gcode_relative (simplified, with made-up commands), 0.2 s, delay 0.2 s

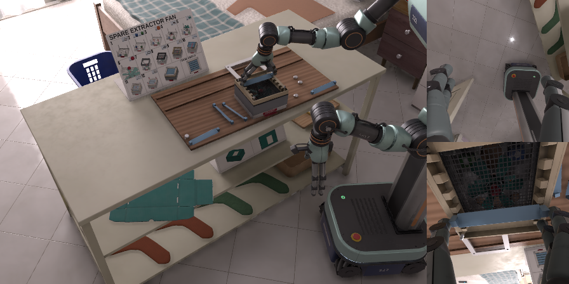R 606 -272 132, 8 -19 -98, 94 33 2, 126, tips 0 -79 144, 12 79 144, -12 69 148. L 512 319 192, 0 0 -100, 0 -100 0, 126, tips 0 75 145, 12 -74 147, -12 -74 147. Base. Camera 847 1162 1214, -2 -70 -71, -100 5 -2

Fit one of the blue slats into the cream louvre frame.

T1 G91 G1 X-0.2 Y0.1 Z-2.4 A0.1 B-0.2 C0.0 S120.8
